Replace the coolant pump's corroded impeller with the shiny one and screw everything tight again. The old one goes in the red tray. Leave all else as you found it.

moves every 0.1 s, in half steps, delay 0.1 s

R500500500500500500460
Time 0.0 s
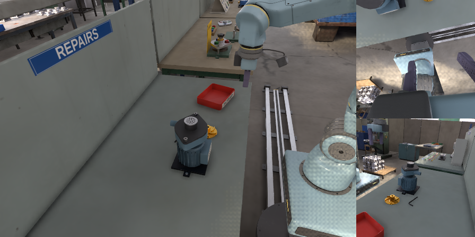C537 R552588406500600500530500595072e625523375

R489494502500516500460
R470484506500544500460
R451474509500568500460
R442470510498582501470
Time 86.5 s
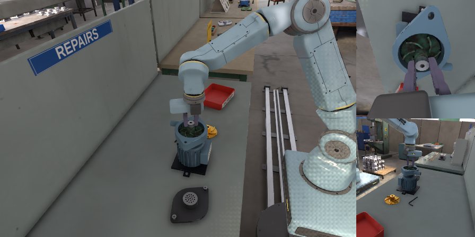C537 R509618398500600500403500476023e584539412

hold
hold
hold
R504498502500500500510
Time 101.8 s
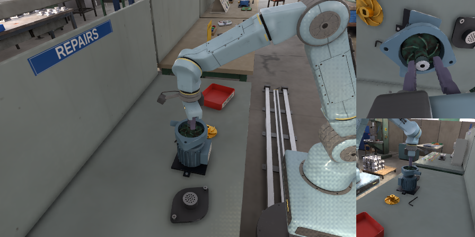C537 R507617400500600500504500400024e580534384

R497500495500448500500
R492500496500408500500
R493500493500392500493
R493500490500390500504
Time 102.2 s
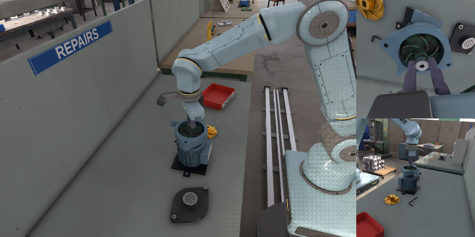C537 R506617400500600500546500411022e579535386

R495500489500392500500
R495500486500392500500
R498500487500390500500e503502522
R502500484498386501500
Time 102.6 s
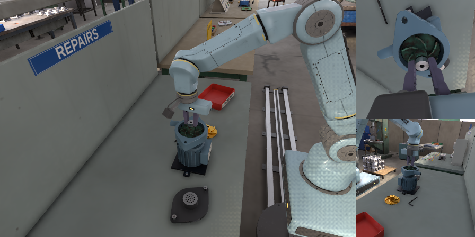C537 R504617398500600500596500473022e579536390

R503500483498388501500
R506500484500388500500
R507500486500390500500
R510500486498390501500
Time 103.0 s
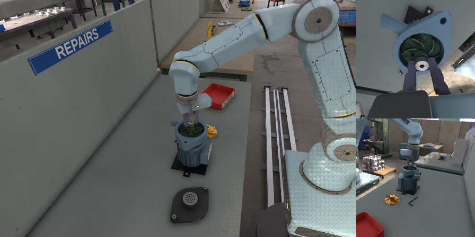C537 R504617396500600501586499552022e579536393

R512500489498390501500
R513500491498390501500
R513500494500392500500
R514500495500392500500e511500527
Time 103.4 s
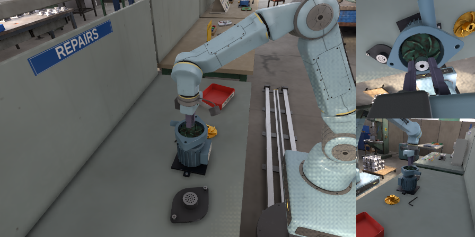C537 R506617395500600500531500595022e581535396

R513500498498392501500
R513500501498390501500
R511500502500390500500
R509500503501392502500
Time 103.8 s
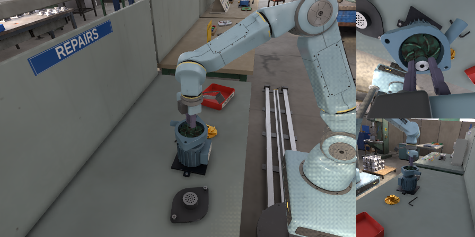C537 R508617395500600500452500588022e583536401

R508500504499392503500
R504500507500392500500
R503500508500390500500
R501500509499390503500e503514539
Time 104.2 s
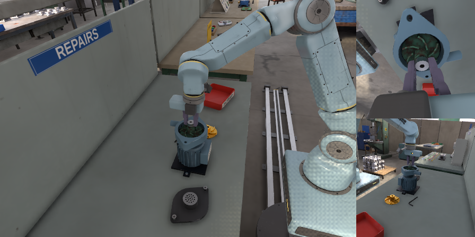C537 R509617397500600500401500517022e584537408

R498500508499390503500
R497500507499396503500
R497500502498434501500
R499500498498472501500
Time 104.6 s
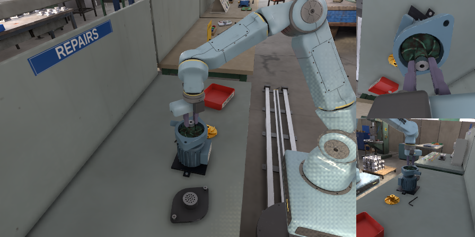C537 R509617399500600500417500444022e584540415

hold
hold
R501500497498498501510
R503500498498506501509
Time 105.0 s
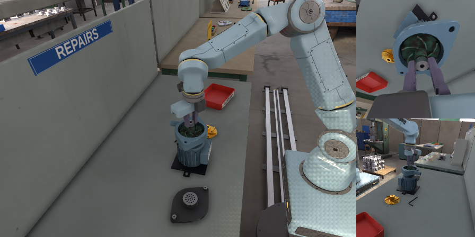C537 R509617399500600500420500440022e584540415

R505498494500544500500
R507498493500584500500
R506500491499600498500
R502500489499604498500
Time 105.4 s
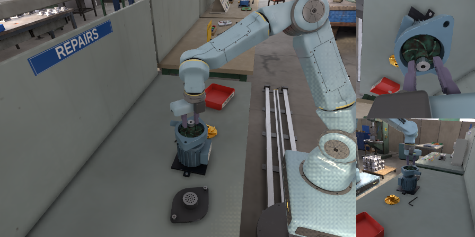C537 R510617397500600500402500478031e585537410

R498500487500604500500e498490472
R498500487500604500500
R495500489499604498500
R490500490501602497500
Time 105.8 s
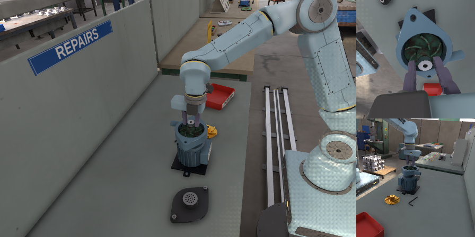C537 R510617395500600500416500554031e585535404

R489500491501604497500
R488500493500604500500
R488498496500604500500
R486500500499606498500
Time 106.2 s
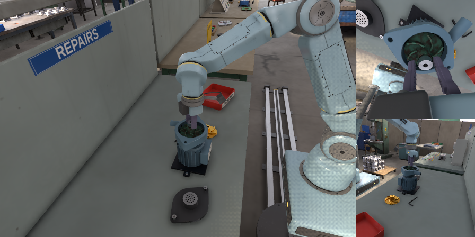C537 R508617393500600500479500598031e582535398

R485500503499610498500e487504487
R486500505501610497500e488504489
R488500508502608499500
R490502510500608500500
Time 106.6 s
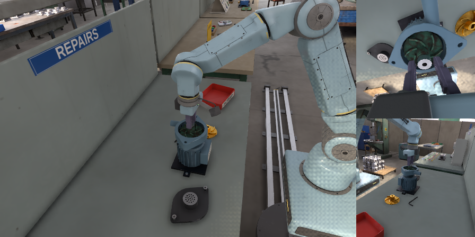C537 R505616394500600500549500587031e580536396

R491500511500608500500
R495500513499610498500
R497500514499610498500
R501500516500610500500
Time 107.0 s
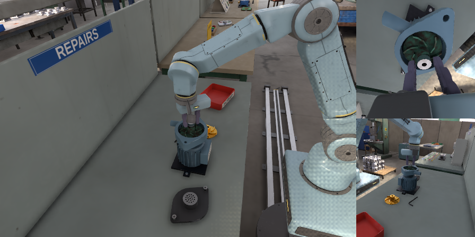C537 R503617396500600500597500523031e578536391

R503500515500610500500
R506498513500608500500e503498491
R510500510499608498500
R511500509499610498500
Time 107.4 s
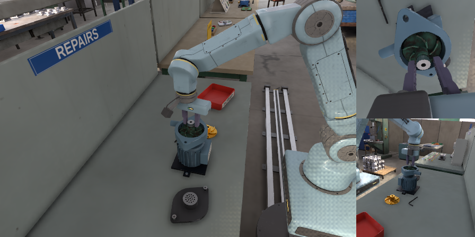C537 R504616399500600500576500435031e578535388

R512500504500606500500
R512500499500592500485
R508500497500552500500
R501500497500502500500
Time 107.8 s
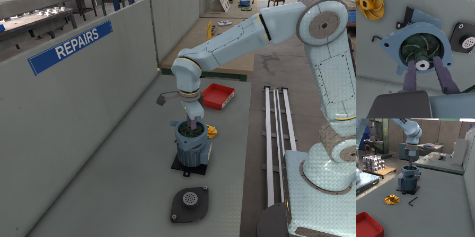C537 R506616400500600500515500401024e580534384

R497500495500446500500
R494500495500408500500
R493500493500394500493
R493500490500392500504
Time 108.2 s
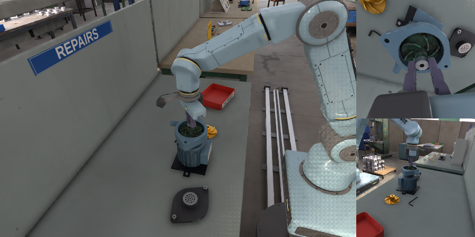C537 R505616400500600500555500416022e579535386

R497500488500390500500
R498500487500390500500
R500500486500390500500e503502522
R503500486500388500500
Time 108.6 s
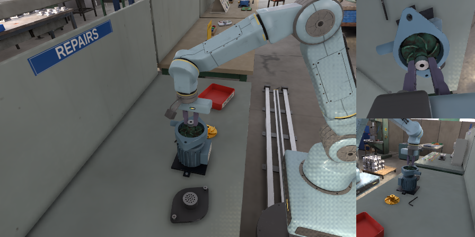C537 R504616398500600500598500483022e579536390

R504500485498388501500
R505500487498388501500
R508500487500390500500
R509500489500392500500
